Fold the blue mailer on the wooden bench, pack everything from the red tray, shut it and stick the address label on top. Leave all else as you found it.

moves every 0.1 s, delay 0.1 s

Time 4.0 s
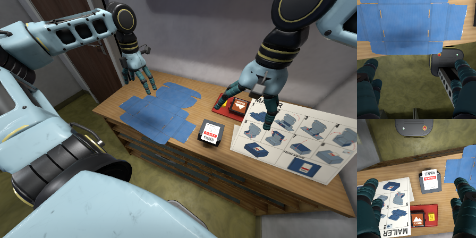C550 R546559308500600500417500556112t519434631i519566631m481566631r481434631e590518247 L460573362500600500583500444112t519566631i519434631m481434631r481566631e406528308

B493549510
B493553511
B492556512
B492559513
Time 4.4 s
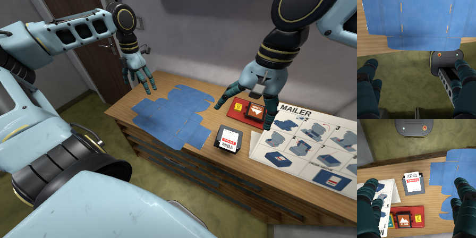C550 R546559308500600500417500556112t519434631i519566631m481566631r481434631e591518247 L460573362500600500583500444112t519566631i519434631m481434631r481566631e406528308

B491561513
B491562513
B491562513
B492562513
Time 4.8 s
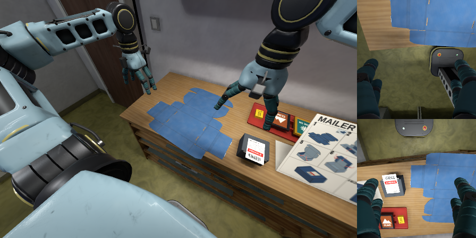C550 R546559308500600500417500556112t519434631i519566631m481566631r481434631e594518245 L460573362500600500583500444112t519566631i519434631m481434631r481566631e410528307

B492561513
B492558512
B492555511
B492552511
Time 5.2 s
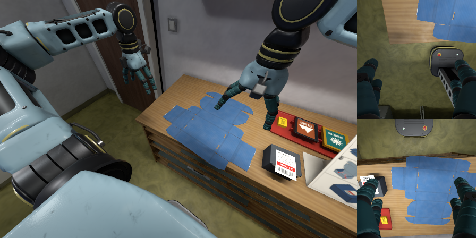C550 R547559308500600500417500556112t519434631i519566631m481566631r481434631e592518247 L461573362500600500583500444112t519566631i519434631m481434631r481566631e407528308

B493548510
B494542509
B495537508
B496531507
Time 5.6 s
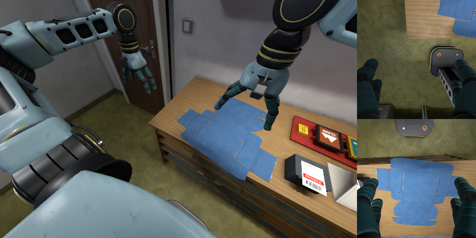C550 R547559308500600500417500556112t519434631i519566631m481566631r481434631e592518247 L461573361500600500583500444112t519566631i519434631m481434631r481566631e407528308

B497525505
B497518504
B498511502
hold
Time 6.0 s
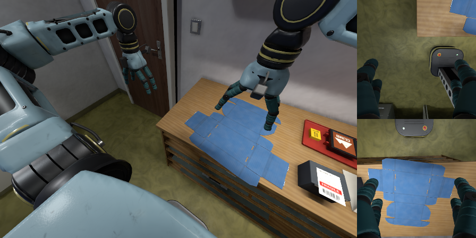C550 R547559308500600500417500556112t519434631i519566631m481566631r481434631e592518246 L461573361500600500583500444112t519566631i519434631m481434631r481566631e407528308

hold
hold
hold
hold
